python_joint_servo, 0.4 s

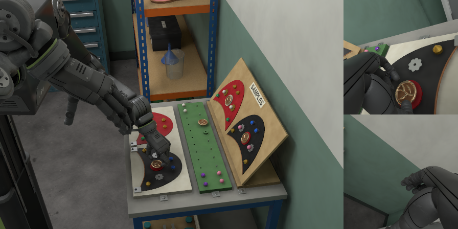R joints 37 122 -8 118 116 -70 20, 365 -390 546, 0 0 -100, 100 0 0, 81, tips 13 -10 103, 18 89 104, 3 90 105, -11 90 102, -24 88 86. L joints 8 29 -46 106 20 -54 15, 400 54 17, -4 -6 -100, -81 58 0, 23, tips 13 -15 91, 14 -64 92, 5 -37 62, -8 -34 55, -18 -33 50. Torso joints 904. Base. Camera 517 -872 923, -5 80 -60, 100 5 -2
right.servo_j([0.648, 2.122, -0.143, 2.051, 2.026, -1.216, 0.356])
right.gripper.move(0.081)
right.move_thumb(0.013, -0.010, 0.103)
right.move_index(0.018, 0.089, 0.104)
right.move_middle(0.003, 0.090, 0.105)
right.move_ring(-0.011, 0.090, 0.102)
right.move_little(-0.024, 0.088, 0.086)
left.servo_j([0.138, 0.498, -0.799, 1.855, 0.357, -0.936, 0.257])
left.gripper.move(0.023)
left.move_thumb(0.013, -0.015, 0.091)
left.move_index(0.014, -0.064, 0.092)
left.move_middle(0.005, -0.037, 0.062)
left.move_ring(-0.008, -0.034, 0.055)
left.move_little(-0.018, -0.033, 0.050)
torso.move(0.904)
base.move(0.000, 0.000, 0.000)

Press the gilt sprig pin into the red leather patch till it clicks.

left.servo_j([0.124, 0.481, -0.809, 1.864, 0.258, -0.955, 0.271])
left.gripper.move(0.013)
left.move_thumb(0.014, -0.023, 0.089)
left.move_index(0.015, -0.054, 0.089)
left.move_middle(0.005, -0.037, 0.061)
left.move_ring(-0.008, -0.034, 0.054)
left.move_little(-0.017, -0.033, 0.050)
